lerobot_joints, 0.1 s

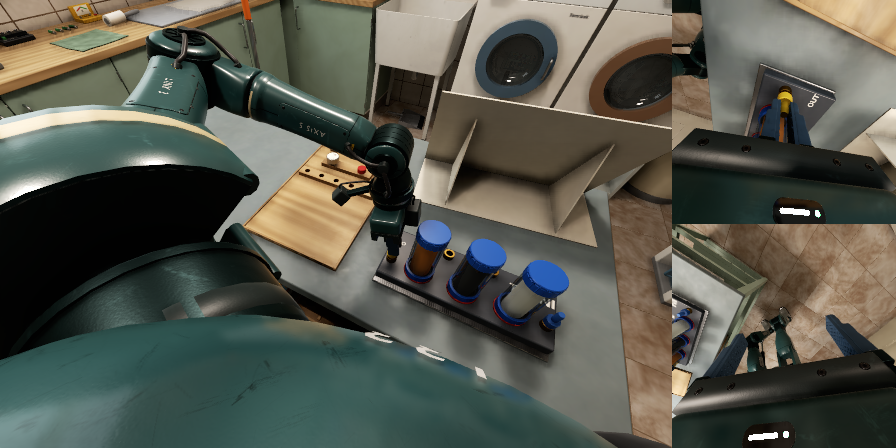R joints 0 122 12 124 -58 81 -123, 327 -336 294, 1 -1 -100, -38 -92 1, 110. L joints 89 67 -107 124 -100 64 -3, 377 233 78, 10 -17 -98, 88 47 1, 11. Torso joints 435. Base. Head 50 49. Camera 80 59 519, 42 50 -76, 76 -65 0
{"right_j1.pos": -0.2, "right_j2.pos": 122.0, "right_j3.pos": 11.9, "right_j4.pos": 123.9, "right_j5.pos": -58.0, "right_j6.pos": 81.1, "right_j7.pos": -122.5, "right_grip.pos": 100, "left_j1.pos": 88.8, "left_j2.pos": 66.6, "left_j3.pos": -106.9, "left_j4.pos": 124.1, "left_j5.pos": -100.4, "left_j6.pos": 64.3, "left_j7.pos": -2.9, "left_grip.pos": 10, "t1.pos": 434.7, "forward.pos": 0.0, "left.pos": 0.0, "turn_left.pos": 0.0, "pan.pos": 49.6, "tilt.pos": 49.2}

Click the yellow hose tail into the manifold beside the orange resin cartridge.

{"right_j1.pos": -0.2, "right_j2.pos": 122.0, "right_j3.pos": 12.0, "right_j4.pos": 123.9, "right_j5.pos": -58.0, "right_j6.pos": 81.1, "right_j7.pos": -122.5, "right_grip.pos": 100, "left_j1.pos": 88.1, "left_j2.pos": 66.4, "left_j3.pos": -107.1, "left_j4.pos": 123.8, "left_j5.pos": -101.1, "left_j6.pos": 63.7, "left_j7.pos": -2.8, "left_grip.pos": 0, "t1.pos": 434.7, "forward.pos": 0.0, "left.pos": 0.0, "turn_left.pos": 0.0, "pan.pos": 49.4, "tilt.pos": 49.2}
